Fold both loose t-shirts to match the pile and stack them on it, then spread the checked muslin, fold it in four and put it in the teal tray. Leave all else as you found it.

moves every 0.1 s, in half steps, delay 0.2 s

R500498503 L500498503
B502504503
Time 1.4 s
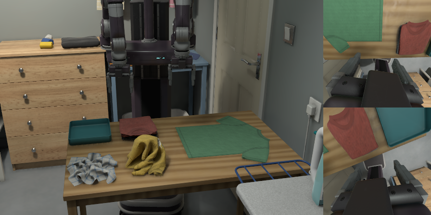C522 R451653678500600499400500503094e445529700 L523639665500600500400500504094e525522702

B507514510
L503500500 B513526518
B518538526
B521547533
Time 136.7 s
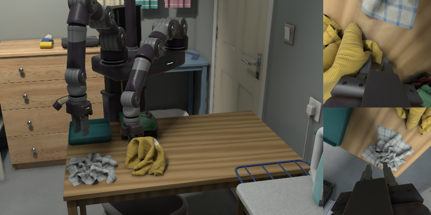C522 R422659579500600500581500441034e429538606 L472692599506599490449512585033e489593657

L502504501
L502504504
L502504504
hold
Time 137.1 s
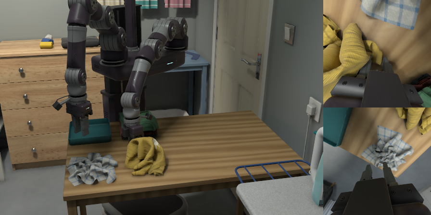C522 R422659579500600500581500441034e429538606 L472693599506599490449512585033e489595657

hold
hold
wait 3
L502504501498500499496
L505504497
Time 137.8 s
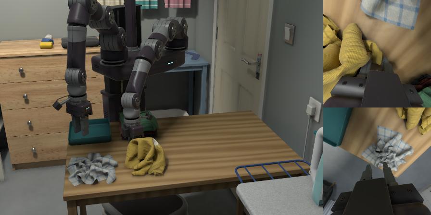C522 R422659579500600500581500441034e429538606 L472693599506599490449512585033e489595657

L507502495500500500494
L508502494
L507502495498500499494
L505502497
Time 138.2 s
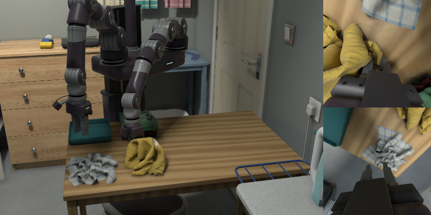C522 R422659579500600500581500441034e429538606 L472693598506599490449512585025e489596656

L503502500498500499496
L504502498
L504502498500500500495
L505502497
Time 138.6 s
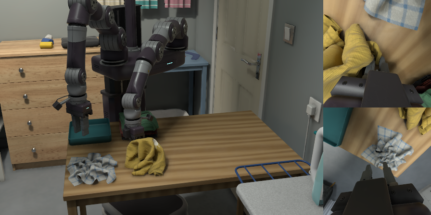C522 R422659579500600500581500441034e429538606 L473693597506599490449512585017e490597656

L504502498500500500494
L503502500500500500494
hold
L502502504
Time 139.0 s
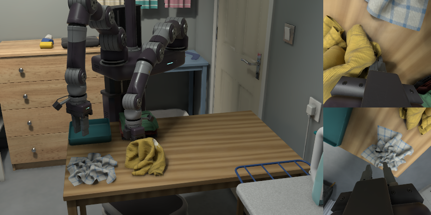C522 R422659579500600500581500441034e429538606 L473693596506599490449512585004e490598656

hold
hold
L502504504
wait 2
L502502504
hold
L502504504
hold
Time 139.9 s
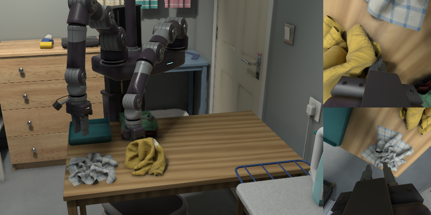C522 R422659579500600500581500441034e429538606 L473693596506599489449512585004e490598656

hold
hold
L502502504500500500500
hold
L502504504
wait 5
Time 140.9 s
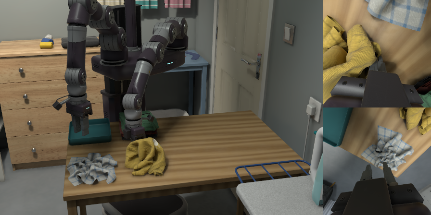C522 R422659579500600500581500441034e429538606 L473693596506599489449512585004e490598656

L502502504
hold
hold
L502504504
hold
hold
hold
hold
L502502504
hold
hold
L500504506
hold
hold
hold
hold
hold
L502502504
hold
L502504504
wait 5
L500502506
hold
hold
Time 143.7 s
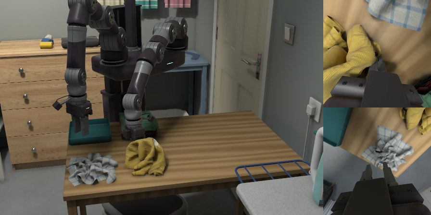C522 R422659579500600500581500441034e429538606 L473693596506599489449512585004e490598656

hold
L501496508
L501488511
L500476513502498501500
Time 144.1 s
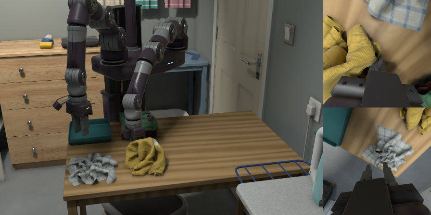C522 R422659579500600500581500441034e429538606 L473693596506599489449512585004e490598656

L497466516502496504500
L498458522
L497454526502498504500
L497452529503496505500
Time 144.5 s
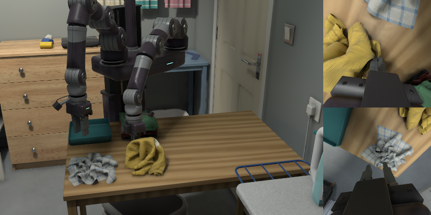C522 R422659579500600500581500441034e429538606 L473688598504599490448511584004e490590656

L500452531505492504500
L504452535506488502500
L509452539506488502500
L514454543506486502500
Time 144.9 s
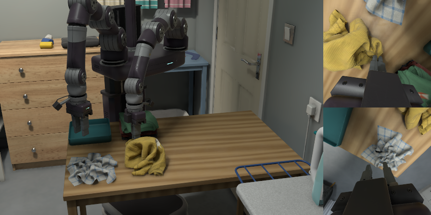C522 R422659579500600500581500441034e429538606 L473678605502600492444508582004e490576658

L518456544507484501500
L521458546507484501500
L524462546507486501500
L524466546507486501500
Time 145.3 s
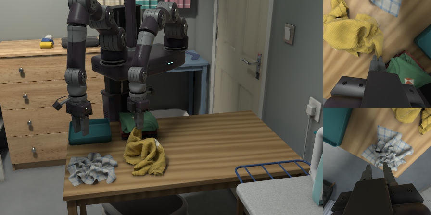C522 R422659579500600500581500441034e429538606 L476668613501600496435504576004e492563661

L525470545504484501500
L528474544503484500500
L531476544503484500500
L532478543501484498500
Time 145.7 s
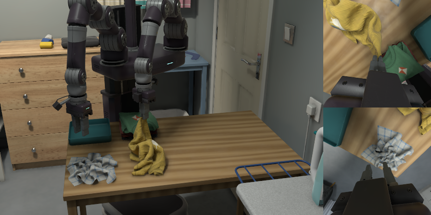C522 R422659579500600500581500441034e429538606 L482661623500600499426501568004e496552665

L535480542500484500500
L536482541500484500500
L536486538501484498500
L531490534503486500500
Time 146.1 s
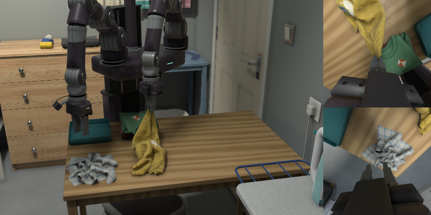C522 R422659579500600500581500441034e429538606 L489657632500600499419500558004e500544670

L528492529502490501500
L522494521500494500500
L514496517501496498500
L507498511
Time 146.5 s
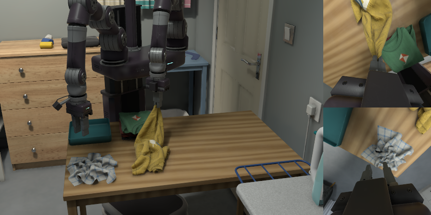C522 R422659579500600500581500441034e429538606 L496655638500600500414500550004e504539674

L502498504500498500500
hold
hold
hold
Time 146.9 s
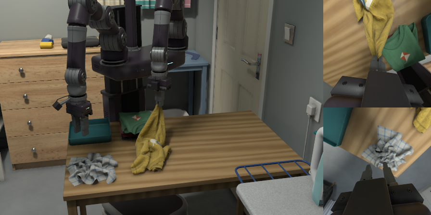C522 R422659579500600500581500441034e429538606 L497655640500600500413500549004e505538675

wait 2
L510492498500496500500
L521486491500492500500
L533480483498486499500
L541474479498482499500
L547470482500478500500
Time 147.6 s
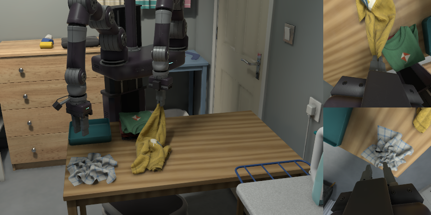C522 R422659579500600500581500441034e429538606 L499653638500600500411500546004e507537675

L550468484500478500500
L549468489500478500500
L549466494498476499500
L549464497498476499500
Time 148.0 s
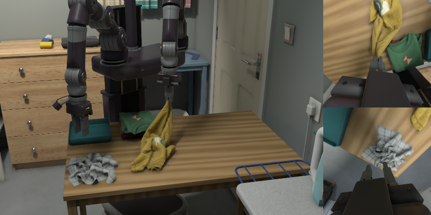C522 R422659579500600500581500441034e429538606 L509647633500600500405500532004e513535676

L550466500501476498500
L549468504501476498500
L546468505500476500500
L536474507500482500500
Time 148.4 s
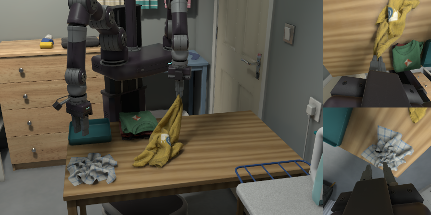C522 R422659579500600500581500441034e429538606 L520640632500600500401500514004e519531678

L525482508500488500500
R500498503 L513490506
L503496503500498497500
hold
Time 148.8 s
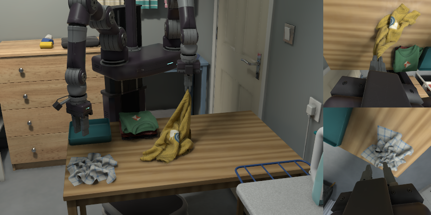C522 R422659579500600500581500441034e429538606 L529634633499600500400499499004e523528681

hold
hold
R500492503 L502494504
R500482503e500486497 L502484504e501486498
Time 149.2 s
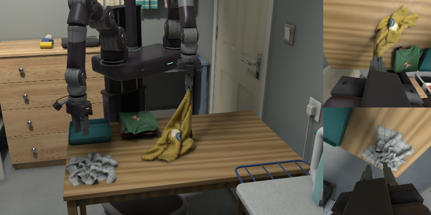C522 R422659579500600500581500441034e429538606 L529634633501600500400501498004e523528682

R500472503e498474496 L500472503e500474497
R500462503e498464496 L499462502e500464497
R500454503e500456500 L499454504e500456500
R500444503e502450504 L500444503e500450503
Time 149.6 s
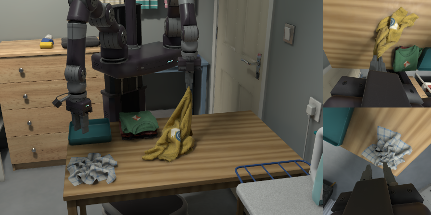C522 R422656579500600500581500441034e429534606 L529631633501600500400501498004e523524682

R502444504e500450506 L502444504e500452503
R502452504e500456500 L502452504e500456500
R500458503e500460497 L500458503e500460497
R499458502e498460499 L499458502e500460497
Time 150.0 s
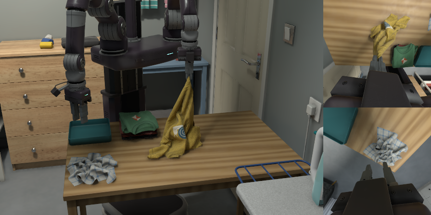C522 R422644579500600500581500441034e429523607 L529619633501600500400501498004e523514682

R499456502e500460500 L499456502e500460500
R500456503e500460500 L500458503e500460500
R502458504e500460500 L502458504e501460498
R502458504e500462497 L502460504e501462498
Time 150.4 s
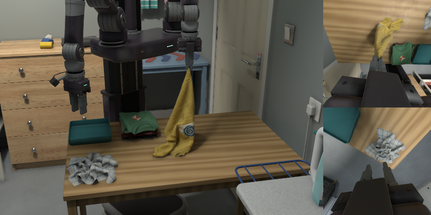C522 R422635579500600500581500441034e429514607 L529610633501600500400501498004e523504682

R500458503e498460499 L500458503e501460498
R499456502e498460499 L500456503e500458500
R499456502e498460499 L499458504e500460500
R499458504e498460499 L499458504e501460498
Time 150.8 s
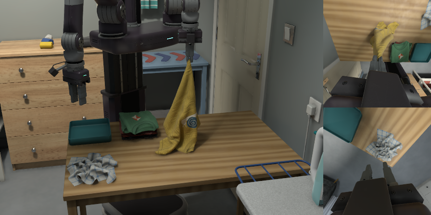C522 R422626579500600500581500441034e429505607 L529601633501600500400501498004e523495682

R500462506e498464496 L500462503e501462496
R502472504e498472493 L500472503e501468493
R502484501e500486494 L500486503e501482493
R500494503
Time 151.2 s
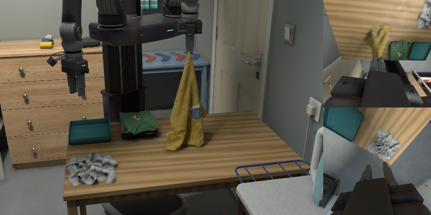C522 R422617579500600500581500441034e429496606 L529592633501600500400501498004e523486682

hold
hold
hold
hold
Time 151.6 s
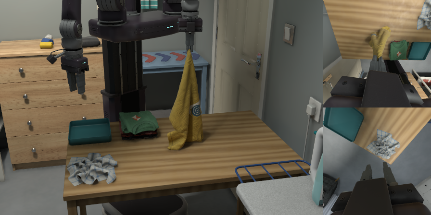C522 R422616579500600500581500441034e429494606 L529591632501600500400501498004e523484681

hold
hold
hold
R500498503
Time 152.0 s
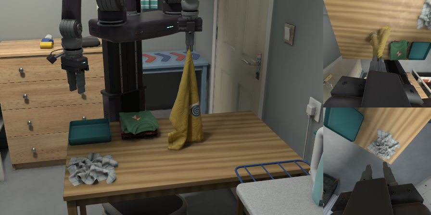C522 R422616579500600500581500441034e429494606 L529591633501600500400501498004e523484681

hold
hold
hold
hold
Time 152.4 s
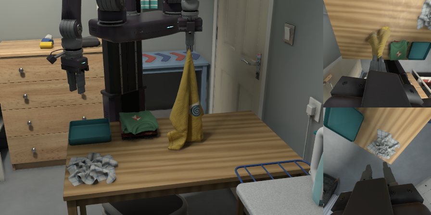C522 R422616579500600500581500441034e428494606 L529591633501600500400501498004e523484681

hold
hold
hold
hold
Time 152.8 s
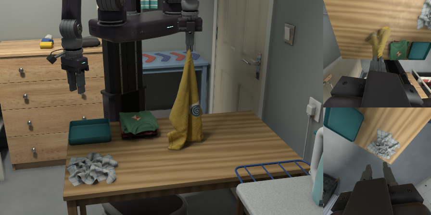C522 R422616579500600500581500441034e428494606 L529591633501600500400501498004e523484681

hold
hold
R508498506500502500500 L502492504
R517498511500506500500 L505488504500498500500
R526500516500510500500 L506484502499494502500
